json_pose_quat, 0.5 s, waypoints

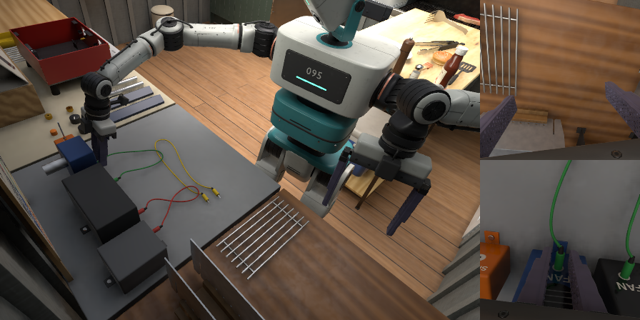R 616 -439 54, 21 -3 -98, 13 99 0, 25. L 425 291 268, 21 4 -98, -17 98 0, 128. Base. Camera 895 289 775, -58 -39 -71, -63 77 9
{"right": {"position": [0.616, -0.439, 0.054], "rotation": [0.106, 0.065, 0.992, -0.007], "gripper": 0.025}, "left": {"position": [0.425, 0.291, 0.268], "rotation": [0.105, -0.087, 0.991, 0.010], "gripper": 0.128}, "base": [0.000, 0.000, 0.000]}

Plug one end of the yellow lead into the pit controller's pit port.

{"right": {"position": [0.591, -0.411, 0.097], "rotation": [0.103, 0.007, 0.995, 0.000]}}
